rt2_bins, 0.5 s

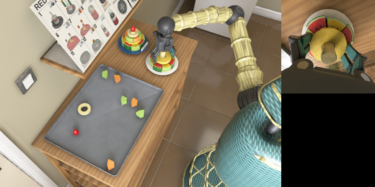R 566 -409 922, -1 -1 -100, -82 -57 1, 96. Camera 481 570 2036, 11 -53 -84, -97 -22 1

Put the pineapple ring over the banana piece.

0 128 129 121 128 128 128 41
